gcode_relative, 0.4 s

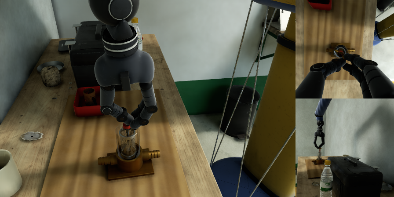R 726 92 189, -11 -11 -99, -93 37 7, 0, tips 0 -8 175, 15 7 178, -15 4 176. Camera 892 490 531, -38 -74 -56, -88 47 -1

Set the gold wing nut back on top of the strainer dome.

G91 G1 X-0.5 Y0.1 Z-7.7 A0.0 B0.0 C0.0 S0.6
